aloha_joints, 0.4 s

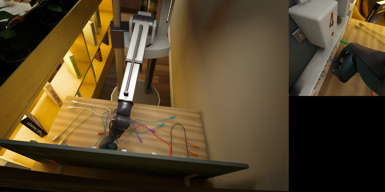R joints 15 78 211 -23 -55 108, 801 -245 52, 52 18 -84, -16 -94 -31, 0, tips 17 37 104, 19 57 102, 7 32 70, -8 29 64, -17 31 56. Torso joints 705. Base. Camera 1011 -160 899, -57 15 -81, 12 99 9
[0.259, 1.368, 0.211, -0.405, -0.960, 1.888, 0.00, 0.017, 0.037, 0.104, 0.019, 0.057, 0.102, 0.007, 0.032, 0.070, -0.008, 0.029, 0.064, -0.017, 0.031, 0.056, 0.705, 0.000, 0.000, 0.000]

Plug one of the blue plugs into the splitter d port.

[0.257, 1.367, 0.216, -0.405, -0.960, 1.888, 0.00, 0.022, 0.064, 0.083, 0.025, 0.035, 0.083, 0.007, 0.032, 0.070, -0.008, 0.029, 0.063, -0.016, 0.031, 0.057, 0.705, 0.000, 0.000, 0.000]
